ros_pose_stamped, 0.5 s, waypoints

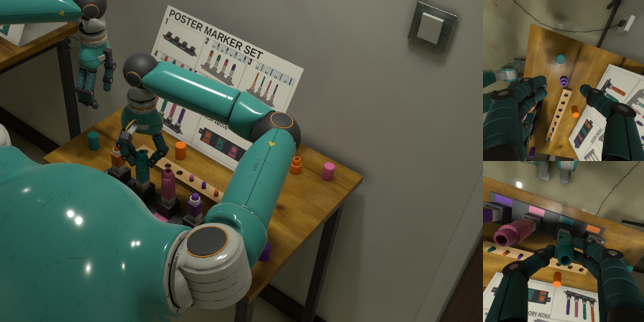R 399 113 121, -2 2 -100, -19 98 2, 20, tips 0 -19 145, 12 18 146, -12 18 147. L 489 295 172, 1 1 -100, 100 8 1, 51, tips 0 34 146, 12 -34 147, -12 -34 147. Base. Camera -436 -502 1069, 67 30 -67, 47 -88 7
right_pose: {position: {x: 0.3992, y: 0.1126, z: 0.1207}, orientation: {x: 0.095, y: -0.995, z: -0.009, w: 0.011}}
right_gripper: {position: 0.0203}
right_thumb: {thumb_x: 0.0000, thumb_y: -0.0190, thumb_z: 0.1451}
right_index: {index_x: 0.0115, index_y: 0.0184, index_z: 0.1464}
right_middle: {middle_x: -0.0115, middle_y: 0.0184, middle_z: 0.1466}
left_pose: {position: {x: 0.4890, y: 0.2949, z: 0.1716}, orientation: {x: 0.677, y: 0.736, z: 0.004, w: 0.001}}
left_gripper: {position: 0.0512}
left_thumb: {thumb_x: 0.0000, thumb_y: 0.0344, thumb_z: 0.1456}
left_index: {index_x: 0.0115, index_y: -0.0339, index_z: 0.1469}
left_middle: {middle_x: -0.0115, middle_y: -0.0337, middle_z: 0.1472}
base: {forward: 0.0000, left: 0.0000, turn_left: 0.000}

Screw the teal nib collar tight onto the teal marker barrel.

right_pose: {position: {x: 0.3982, y: 0.1131, z: 0.1197}, orientation: {x: -0.429, y: -0.903, z: -0.005, w: 0.013}}
right_gripper: {position: 0.0053}
right_thumb: {thumb_x: 0.0000, thumb_y: -0.0063, thumb_z: 0.1405}
right_index: {index_x: 0.0115, index_y: 0.0096, index_z: 0.1437}
right_middle: {middle_x: -0.0115, middle_y: 0.0076, middle_z: 0.1427}
left_pose: {position: {x: 0.4889, y: 0.2950, z: 0.1720}, orientation: {x: 0.677, y: 0.736, z: 0.005, w: 0.001}}
left_gripper: {position: 0.0516}
left_thumb: {thumb_x: 0.0000, thumb_y: 0.0355, thumb_z: 0.1455}
left_index: {index_x: 0.0115, index_y: -0.0340, index_z: 0.1469}
left_middle: {middle_x: -0.0115, middle_y: -0.0339, middle_z: 0.1471}
base: {forward: -0.0001, left: -0.0002, turn_left: 0.000}
